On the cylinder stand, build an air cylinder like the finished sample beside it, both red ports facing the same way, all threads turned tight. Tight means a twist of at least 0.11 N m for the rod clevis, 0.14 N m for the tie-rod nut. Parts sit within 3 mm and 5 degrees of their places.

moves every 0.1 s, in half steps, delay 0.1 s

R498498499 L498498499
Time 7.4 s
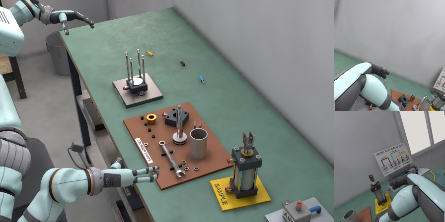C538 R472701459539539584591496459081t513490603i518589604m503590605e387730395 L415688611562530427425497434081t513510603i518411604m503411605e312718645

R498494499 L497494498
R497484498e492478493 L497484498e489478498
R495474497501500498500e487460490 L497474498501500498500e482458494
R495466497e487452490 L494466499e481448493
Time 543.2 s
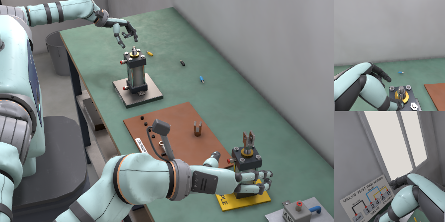C538 R524641397556539574581496441081t513490603i518589604m503590605e424652340 L455709625543578455428500431029t512490604i513433605m506463562e355670594

hold
hold
L500498500
Lt500501500i500499500m500500501
Lt500506501i501493502m499499512
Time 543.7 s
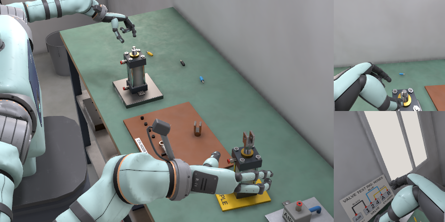C538 R524641397556539574581496441081t513490603i518589604m503590605e424652340 L454706626543578455428499431028t512488604i513433605m506463562e355668594

Lt500514501i503485501m498489530
Lt500519499i504481499m498463540
Lt500517498i504486498m499454531
Li503492498m500459514
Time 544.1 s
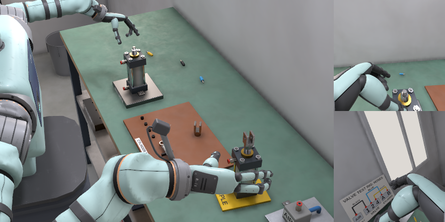C538 R524641397556539574581496441081t513490603i518589604m503590605e424652340 L454706626543578455428499431061t512503605i516416606m503444599e354668594

Lm500477502
Lm500489499
hold
Lt500497501i500501500m500499499
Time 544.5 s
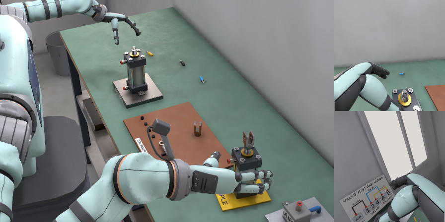C538 R524641397556539574581496441081t513490603i518589604m503590605e424652340 L454706626543578455428499431081t512511603i518412605m503411606e354668594

L508502491502504501500t500489502i500506501m500506500
L518506478506508501500t500484501i500511501m500512500
L535514460510514503500i500509499m500513500
L550522441516520505500t500491500i500506499m500512500
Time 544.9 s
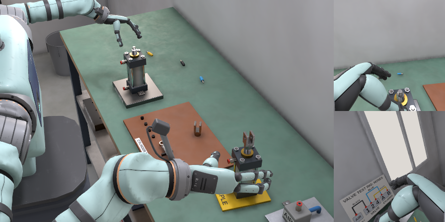C538 R524641397556539574581496441081t513490603i518589604m503590605e424652340 L456707624541579455426501433071t512501605i518419607m503416605e355669595

L560528429519524507500t500496500i500506499m500511500
L565530425519524507500t500494500m500505500
L563530424520526505500i500504500m500505500e556532503
L563530424520526505500i500505500
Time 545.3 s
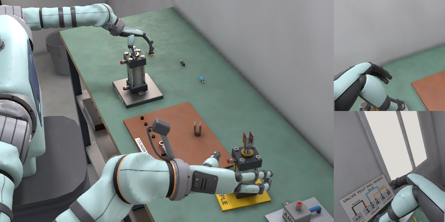C538 R524641397556539574581496441081t513490603i518589604m503590605e424652340 L468714609530587460415505447051t512492605i518428605m503430605e364672597

L564530422518526506500t501497500i500503500
L564530422518526506500t500499500
L563530424519526507500t500496500i500502500m500502500
L563530424520526505500t500501500i500501500m499500500
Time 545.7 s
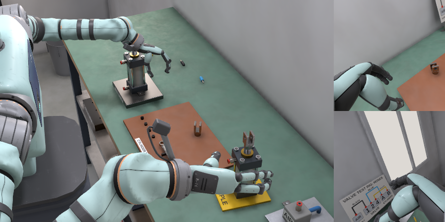C538 R524641397556539574581496441081t513490603i518589604m503590605e424652340 L484723590517594470405507469044t513488605i518432605m504432605e379680596

L563530424520526505500m500499500
L562528422519526507500m500499500
L562530422519526507500t500501500e581530464
L562530422520526505500
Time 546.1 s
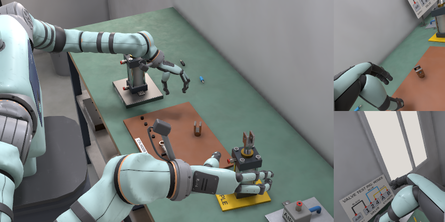C538 R524641397556539574581496441081t513490603i518589604m503590605e424652340 L498730573507598483401506490044t513489605i518433605m503432605e397687591

L561530424520526505500
L556528428518524506500
L546522441514518504500
L530514460511514502500
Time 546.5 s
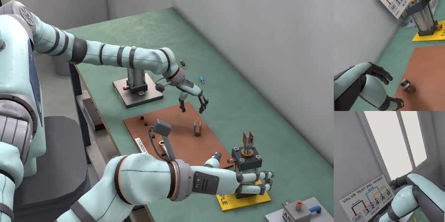C538 R525641397556539574581496441081t513490603i518589604m503590605e424652340 L510737559501600495400502508044t513489605i518433605m503432605e415691581

L515506479506508501500
L502500492
hold
hold
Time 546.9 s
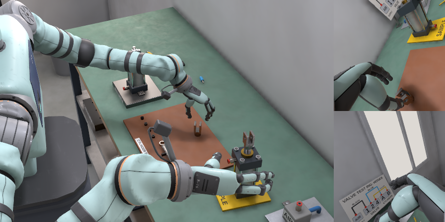C538 R525641397556539574581496441081t513490603i518589604m503590605e424652340 L515740553500600500401500515044t513489605i518433605m503432605e421691577

hold
hold
L499496502
L498496503
L495496504
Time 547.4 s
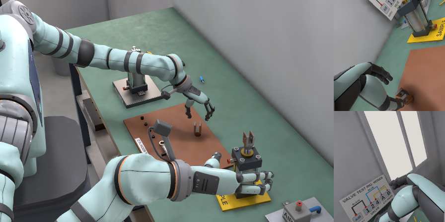C538 R525641397555539574581496441081t513490603i518589604m503590605e424652340 L515740553500600500401500514044t513489605i518433605m503432605e421691577

hold
hold
hold
L499512502
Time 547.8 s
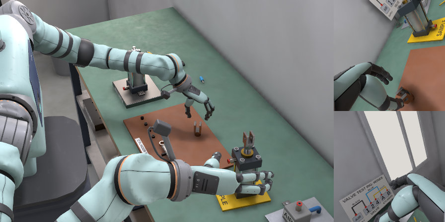C538 R525641397555539574581496441081t513490603i518589604m503590605e424652340 L514740553500600500401500514044t513489605i518433605m503432605e421691577

L499526502
L499530502498498499500
L497530501
L497530501
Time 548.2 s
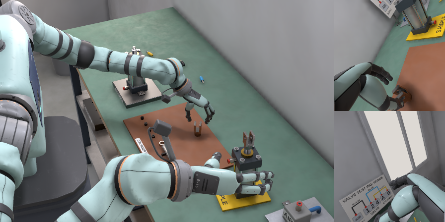C538 R525641397555539574581496441081t513490603i518589604m503590605e424652340 L515745553500600500401500514044t513489605i518433605m503432605e421693576

L496528502
L497524501
L497520501
L499512502
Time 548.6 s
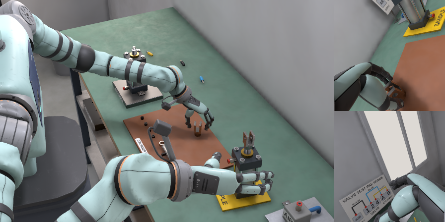C538 R525641397555539574581496441081t513490603i518589604m503590605e424652340 L515752553500600499401500514044t513489605i518433605m503432605e421695573

hold
L497496501
hold
Lt500497500i500503500m500503500
Lt500495500i500505500m500505500
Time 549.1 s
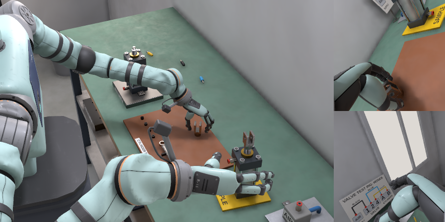C538 R525641397555539574581496441081t513490603i518589604m503590605e424652340 L515753553500600500401500514044t513489605i518433605m503432605e421695573

Lt500495500i500505500m500505500
Lt500495500i500505500m500505500
Lt500496500i500506500m500505500
Lt500496500i500506500m500505500
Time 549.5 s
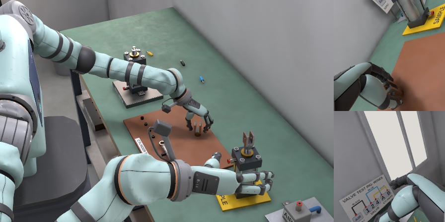C538 R525641397555539574581496441081t513490603i518589604m503590605e424652340 L515753553500600500401500514035t513485605i518437606m503437605e421695573

Lt500496500i500506500m500505500
Lt500495500i500506500m500505500
Lt500495500i500506500m500505500
Lt500499500i500501500m500505500
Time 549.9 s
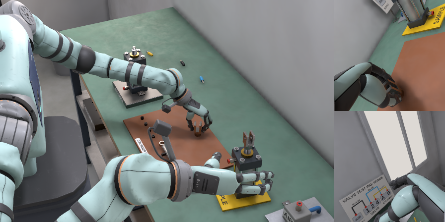C538 R525641397555539574581496441081t513490603i518589604m503590605e424652340 L515753553500600500401500514024t513480605i518444606m503443605e421695573

Lt500498499i500503499m500500499
Lt501491498i500506498m500501499
Lt501484496i500510497m500503498
Lt502481494i499512496m500505498
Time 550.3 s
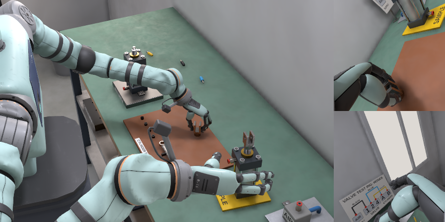C538 R525641397555539574581496441081t513490603i518589604m503590605e424652340 L515753553500600500401500514021t513480605i518446606m503445605e422695573

Lt502482495
Lm500506498
hold
hold
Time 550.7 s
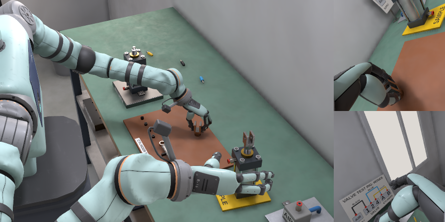C538 R525641397555539574581496441081t513490603i518589604m503590605e424652340 L515753553500600500401500514019t513478604i517447605m503446605e421695573

L497480501
L497460501
L499436502
L497418501
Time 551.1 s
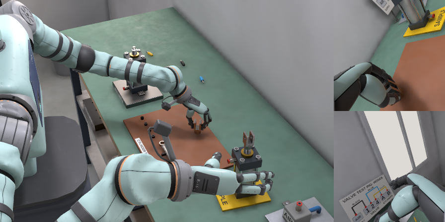C538 R525641397555539574581496441081t513490603i518589604m503590605e424652340 L515750553500600500401500514019t513478604i517447605m503446605e421694574

L497410501
L497406501
L497406501
L499406502
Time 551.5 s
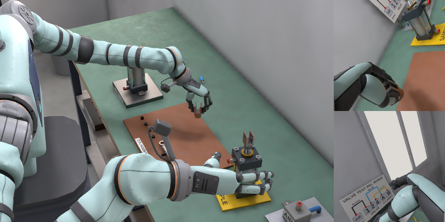C538 R524641397555539574581496441081t513490603i518589604m503590605e424652340 L515733553500600500401500513019t513478605i517447605m503446605e421689580

L500404500
L498408499
L497410501
L497416501t500483495m501505499
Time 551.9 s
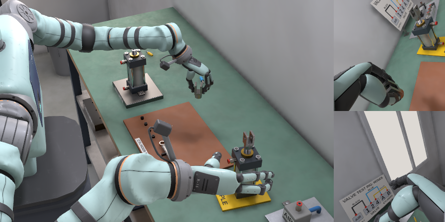C538 R525641397555539574581496441081t513490603i518589604m503590605e424652340 L515711553500600500401500513019t513478605i517447605m503446605e425681584

L497434501
L497456501
L497476501
hold
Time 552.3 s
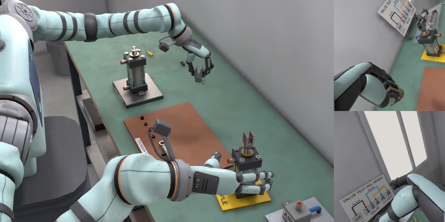C538 R525641397555539574581496441081t513490603i518589604m503590605e424652340 L515696553500600500401500513019t512478604i517447605m504445606e428674587

hold
hold
B500502504
B500509515
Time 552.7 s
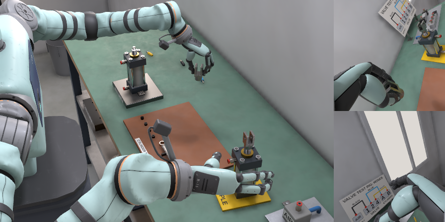C538 R525641397555539574581496441081t513490603i518589604m503590605e424652340 L515696553500600500401500513019t511478604i517447605m504445606e428673587

Lt503483495m500506497 B500518531
B500526545
B500532556
B500537564
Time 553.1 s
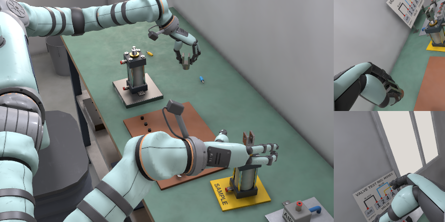C538 R530641419547539579587496450081t513490603i518589604m503590605e434652350 L503696573500600500400500503019t513478604i517447605m504446605e415673597

B500539567
B500538566
B500535561
B500530552
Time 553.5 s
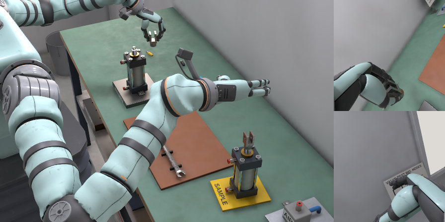C538 R532641460532539586594496467081t513490603i518589604m503590605e452652375 L478696607500600499401500484019t513478604i517447605m504446605e385673614

B500522540
B500514525
B500506510
L505496491502500501500
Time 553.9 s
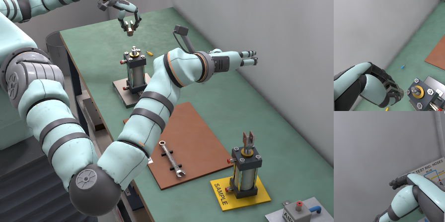C538 R529640488521539590598496479081t513490603i518589604m503590605e461652393 L456696626501600499404500472019t513478604i517447605m504446605e364673621

hold
hold
hold
hold
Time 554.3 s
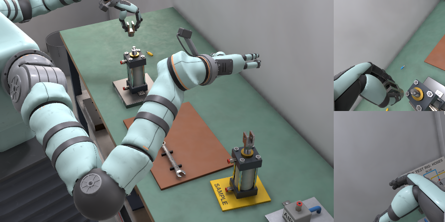C538 R531641486521539590598496479081t513490603i518589604m503590605e461652393 L458696624500600500404500472019t513478604i517447605m504446605e364673621

hold
hold
hold
hold
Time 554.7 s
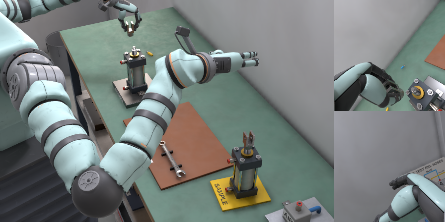C538 R530641487521539590598496479081t513490603i518589604m503590605e461652393 L457696625500600500404500472019t513478604i517447605m504446605e364673621

hold
Ri499500500m500493500
Ri497500500m500474495
Ri496500500m501455478
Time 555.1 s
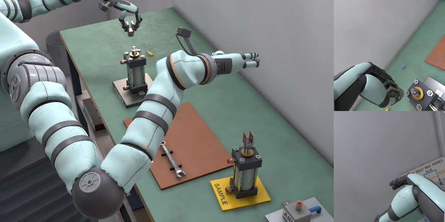C538 R530641486521539590598496479081t513490603i517589604m503586605e461652393 L457696625500600500404500472019t513478604i517447605m504446605e364673621

Ri496500500m502456461
Rm501473463
Rm500491481
Rm501498492
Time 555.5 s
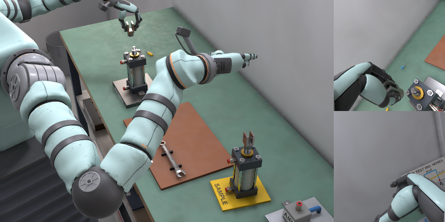C538 R530641486521539590598496479061t513490603i513588604m505537567e461652393 L457696625500600500404500472019t513478604i517447605m504446605e364673621

Rm500500497
R495498504t500503501i500497501
R489506515500496500500t500508501i500491501 L498496499500498500500
R483518529500494500500t500511501i500488501 L500496496500494500500
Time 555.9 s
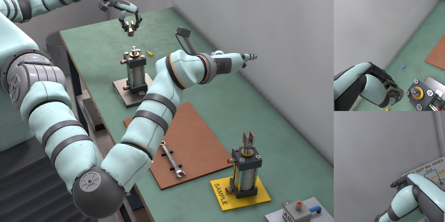C538 R530641487520539590598496480058t513491604i513586605m505537563e462652393 L457696625500600500404500472019t513478604i517447605m504446605e364673621

R472530551502490501500t500512501i500490500 L500498496500492500500
R462538568502486501500t500511500 L500500496500490500500
R456544579502484501500t500511500i500494499 L500500496500486500500
R455546580502484501500t500511500i500490500 L500498496501484498500
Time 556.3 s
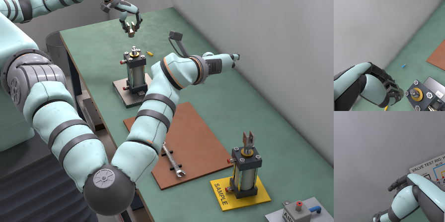C538 R524649500512538592599497488038t513505605i513574606m505537563e466654396 L458696624500600500406500465019t513478604i517447605m504446605e365674620

R457546581502484501500t500502500i500496500 L499498495501482498500
R457546581502484501500t500509499i500491499m500500498 L499500495500482500500
R455546580502484501500t500499500i500497500m500500499 L501500494500482500500
R455546580501484503500t500503500i500496500 L501500494500480500500
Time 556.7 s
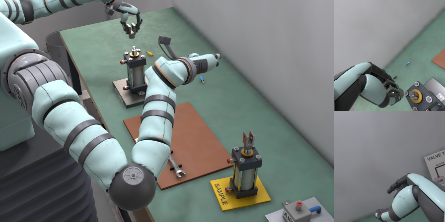C538 R514660518501537593600498500025t513513605i513564605m505537562e475663406 L459697623500600500412500452019t513478604i517447605m504446605e367674620

R457548581499484502500t500506499i500493499 L499500495500480500500
R456548583500482500500t501521495i502479494m500500498 L499502495500482500500
R454546582502482501500t500502500i500498500m500500501 L500502496500482500500
R454546582502484501500i499507501e504554572 L499500497500480500500
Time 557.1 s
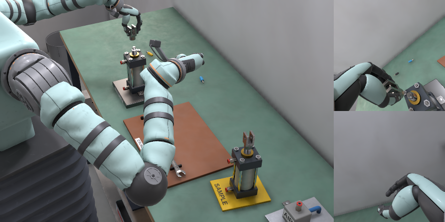C538 R505671537489536593599498512007t513524603i514551603m505537561e480678421 L459698622500600500420500440019t513478604i517447605m504446605e369675619

R456548583502484501500e501548573 L499502495500480500500
R457548581502484501500e497544572 L499502495500482500500
R458548580501484503500t500498500 L499502497500482500500
R457548581501484503500 L499502497500482500500
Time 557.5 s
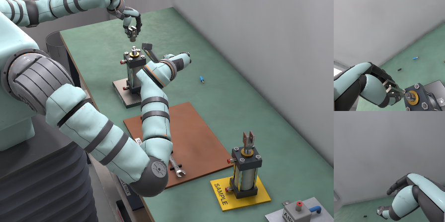C538 R496681553479535592597499523020t513517605i513562605m505537562e480689437 L459699621500600500429500430019t513478604i517447605m504446605e372676617

R457548581502484501500 L500502496500482500500t501483495i500512496m500505498
R457548581502484501500 L499502497500480500500
R460548581500484500500e493514572 L498502496500480500500
R459548582500484500500e494508573 L498502496500482500500
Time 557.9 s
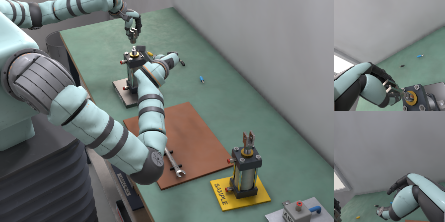C538 R485694574466533588593500536021t513516604i513563605m505537562e477696453 L460701621500600500442500419019t513478604i518447605m503446605e375677616

R459548582502486501500e489508575 L499502497500482500500
R458548580502486501500 L499502497500482500500
R459546578502486501500 L499502497500482500500
R461544575501486503500 L498502496502484501500
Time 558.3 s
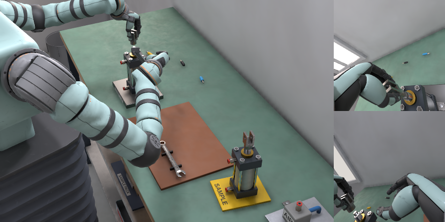C538 R477703591457532584589499546021t513516604i513563605m505537562e475698469 L460702621500600500452500412019t512478604i518447605m503446605e378679614

R465534563499488502500 L498500496502486501500
R472524548500492500500 L499500497500490500500
R477516535500494500500 L499500497500492500500
R483510525500494500500
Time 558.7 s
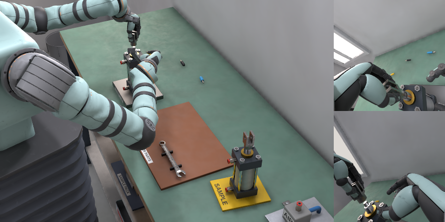C538 R469711605449531580584500554021t513516604i513563605m505537562e471697484 L460703621500600500462500408019t512478604i518447605m503446605e380680612

R491504511
hold
R499496497
hold
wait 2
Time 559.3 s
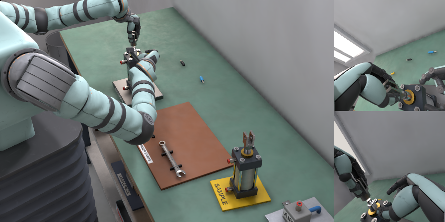C538 R467713609447531579583500556021t513516604i513563605m505537562e470696488 L460703621500600500464500407019t512478604i518447605m503446605e380680611

R498496496 L498496496
R498494496 L499496495
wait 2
R498498499
R490502508
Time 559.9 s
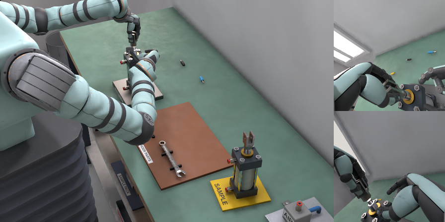C538 R467713609447531579583500556021t513516604i513563605m505537562e470696488 L460703620500600500464500407019t512478604i518447605m503446605e381680611

R483506520 L499498497499498497500
R480508526
R480508526 L498498499
R481508524 L498500499
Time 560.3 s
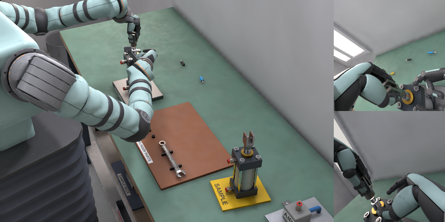C538 R464715613447531579583500556021t513516604i513563605m505537562e467696492 L460703620501600500464500407019t512478604i518447605m503446605e380681611

R483506520 L499500497500502500500
R484504519
R486502515 L499496497
R491500507
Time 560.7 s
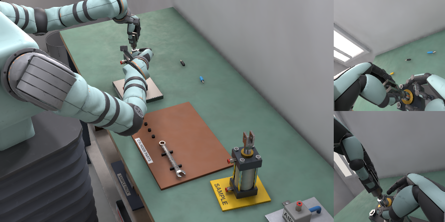C538 R461717618447531579583500556021t513516604i513563605m505537562e462696498 L460704621501600500464500407019t512478604i518447605m503446605e380681611

hold
hold
hold
hold
L499502497
